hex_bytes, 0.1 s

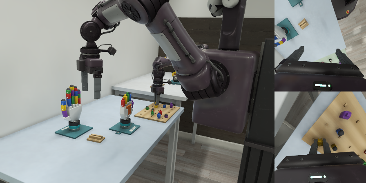R 157 436 1460, 0 100 0, 37 0 -93, 17. L -159 196 760, 0 100 0, 54 0 -84, 110. Base. Camera 466, 1 24 97, 100 -5 0

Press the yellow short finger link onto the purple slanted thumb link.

800800800800800800FF8800800800800800800000800800800
